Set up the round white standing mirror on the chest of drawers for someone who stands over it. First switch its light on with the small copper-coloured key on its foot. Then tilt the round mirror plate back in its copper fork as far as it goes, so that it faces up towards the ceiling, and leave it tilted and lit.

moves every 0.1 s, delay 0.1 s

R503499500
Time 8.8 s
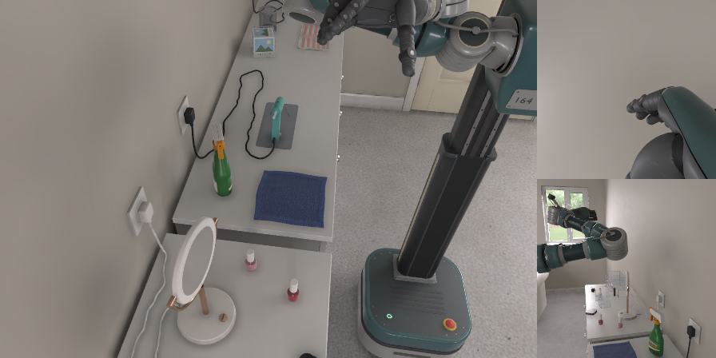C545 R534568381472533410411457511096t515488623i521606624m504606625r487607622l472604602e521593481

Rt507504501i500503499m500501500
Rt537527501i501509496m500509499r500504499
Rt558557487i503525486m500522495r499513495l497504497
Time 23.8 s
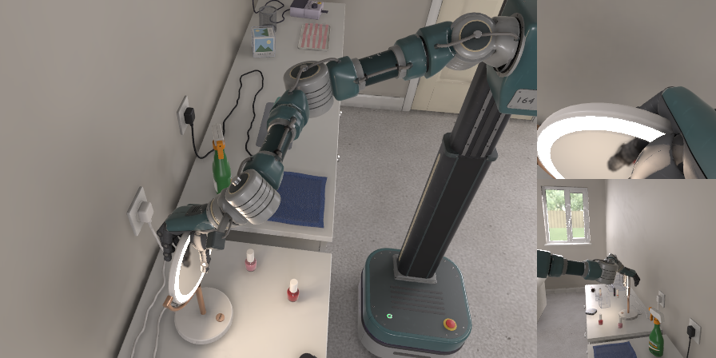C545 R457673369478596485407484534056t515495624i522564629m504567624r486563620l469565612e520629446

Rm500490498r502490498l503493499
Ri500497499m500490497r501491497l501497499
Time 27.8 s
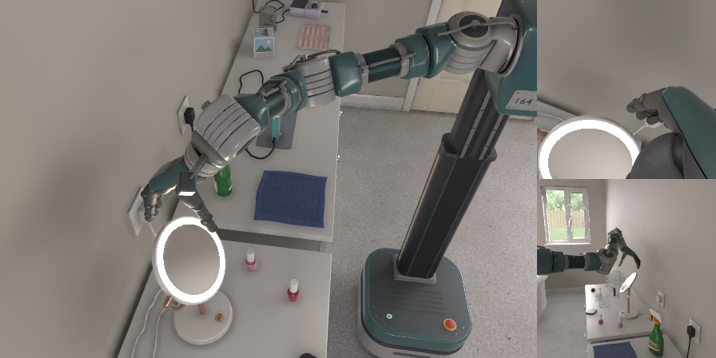C545 R465638368498600493403500523096t515488623i521606624m504606626r488606622l472604603e520617439

R525483499506487513500e496494516
R528486498505488513500
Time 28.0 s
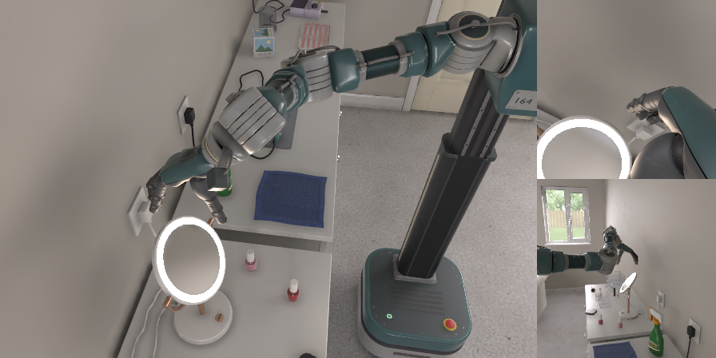C545 R469634368488599496402489513096t515488623i521606624m504606626r488606622l472604603e519616443

R530490497504490512500
R529493495504492511500
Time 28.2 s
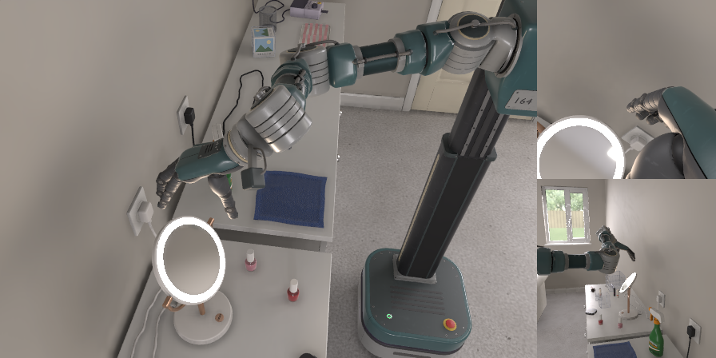C545 R473632367481598498402481507096t515488623i521606624m504606626r488606622l472604603e518615446

R525496495503495509500
R520498495502498506500
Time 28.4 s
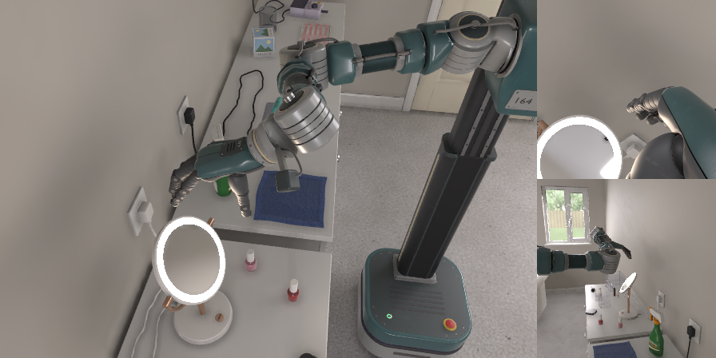C545 R479631366473596499404473501096t515488623i521606624m504606626r488606622l472604603e518616446

R512499497501499503500
R505499500
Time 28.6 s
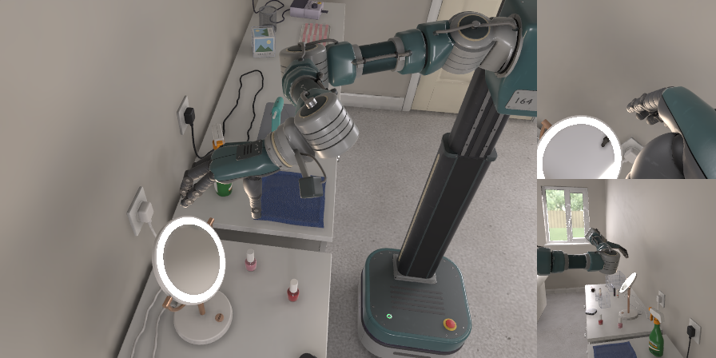C545 R482631365470595500405470500096t515488623i521606624m504606626r488606622l472604603e519616445

hold
hold
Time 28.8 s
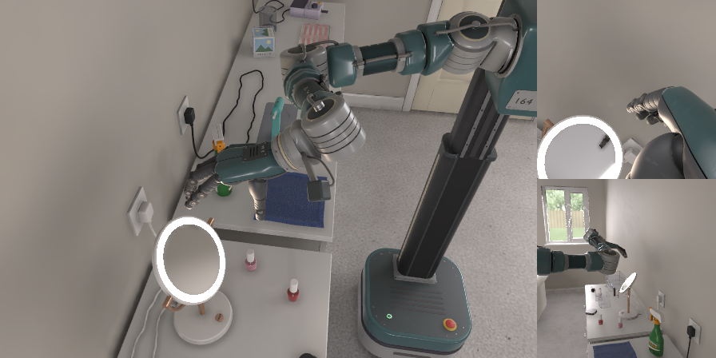C545 R482631365469595500405469500096t515488623i521606624m504606626r488606622l472604603e518616446

hold
hold
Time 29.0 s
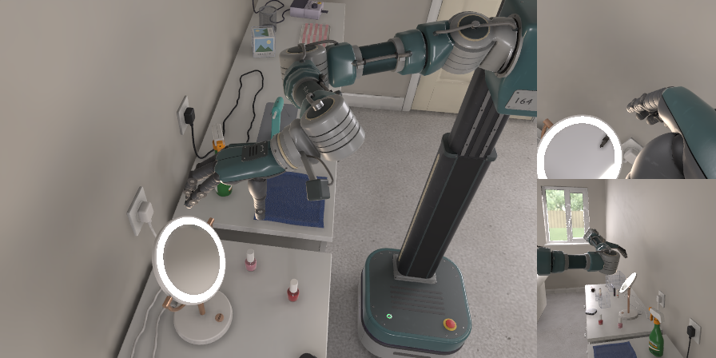C545 R482631365470595500405470500096t515488623i521606624m504606626r488606622l472604603e518616446

hold
hold
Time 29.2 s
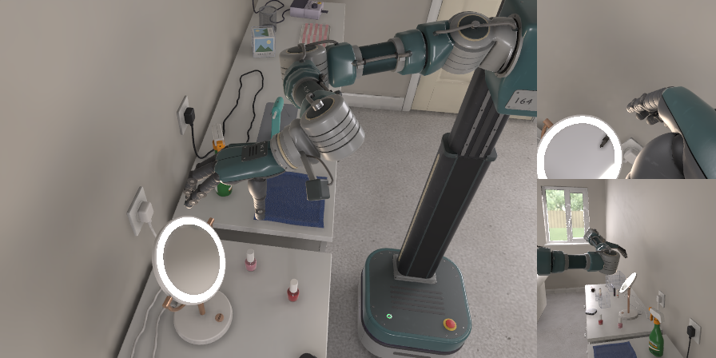C545 R482631365470595500405470500096t515488623i521606624m504606626r488606622l472604603e518616445

hold
hold
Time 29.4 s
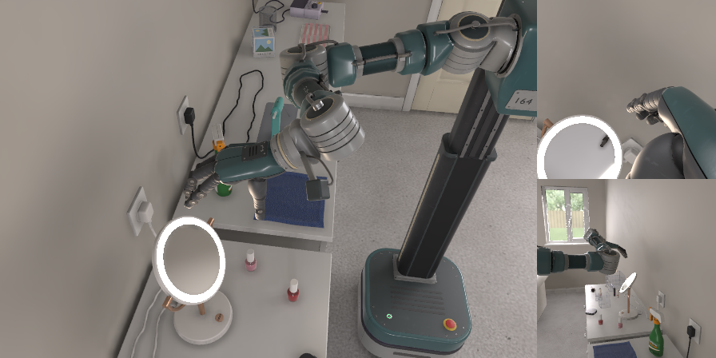C545 R482631365470595500405470500096t515488623i521606624m504606626r488606622l472604603e518616445

hold
hold
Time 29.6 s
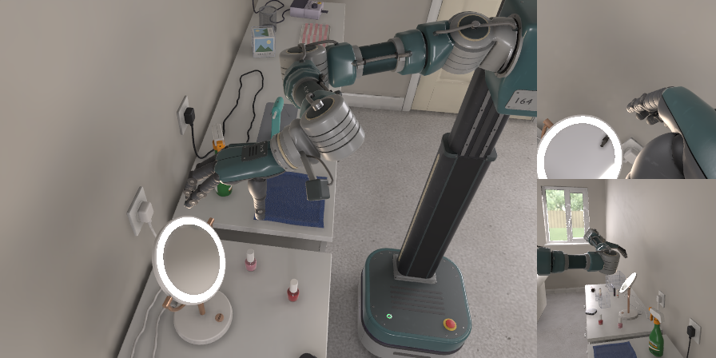C545 R482631365470595500405470500096t515488623i521606624m504606626r488606622l472604603e518616445

done
